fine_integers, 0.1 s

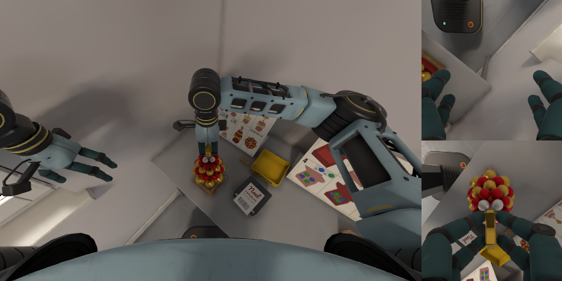R 384 10 299, 1 -1 -100, 100 6 1, 11, tips 18 -15 130, 19 13 130, -19 14 131, -19 -14 131. L 275 331 346, -1 -1 -100, -3 100 -1, 103, tips 19 60 131, 19 -60 131, -19 -59 131, -19 59 131. Base. Head 0 54. Camera 125 2 699, 58 0 -81, 0 -100 0
38440,986,29934,21455,22717,-30,1146,1833,-1499,12977,1857,1267,13017,-1857,1384,13083,-1857,-1391,13088,27491,33065,34557,461,-31357,154,10348,1868,5984,13110,1857,-5984,13109,-1857,-5890,13134,-1857,5898,13120,0,0,0,-5,9483

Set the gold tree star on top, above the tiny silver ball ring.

38458,994,30135,21460,22710,-27,1044,1835,-1363,12948,1857,1281,13013,-1857,1398,13079,-1857,-1238,13051,27516,33063,34545,459,-31359,150,10355,1872,5979,13114,1857,-6004,13111,-1857,-5896,13128,-1857,5933,13110,-16,-4,0,-15,9482
